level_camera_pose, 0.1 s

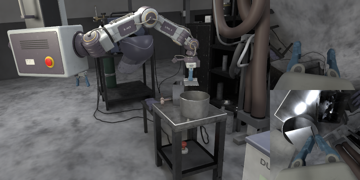R 276 306 1048, 1 100 3, 15 -3 99, 0. L -382 375 1311, 0 100 0, -93 0 37, 72. Base. Camera 932, -2 32 95, 100 7 0
R569576512501600503515497599000 L405594578500600500407500537072 B500500500

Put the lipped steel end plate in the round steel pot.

R570582505500600503506497600000
